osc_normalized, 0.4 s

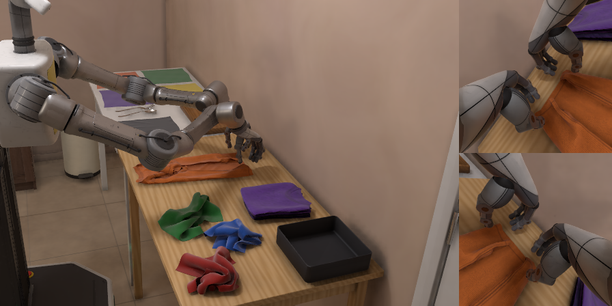R 796 -8 840, -6 -3 -100, 93 36 -7, 39, tips 14 23 134, 25 78 135, 7 78 136, -11 79 131. L 788 102 840, -6 2 -100, -93 36 7, 39, tips 14 -23 134, 25 -79 135, 7 -78 135, -12 -79 132. Base. Camera 280 -1733 1747, 23 87 -44, 97 -23 4

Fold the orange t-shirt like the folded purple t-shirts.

[0.004, -0.008, -0.055, -0.001, 0.003, 0.101, 0.24, 0.000, 0.000, 0.000, 0.000, 0.000, 0.000, 0.000, 0.000, 0.000, 0.000, 0.000, 0.000, -0.001, -0.006, -0.056, -0.001, 0.002, -0.089, 0.23, 0.000, 0.000, 0.000, 0.000, 0.000, 0.000, 0.000, 0.000, 0.000, 0.000, 0.000, 0.000, 0.000, 0.000, 0.000]
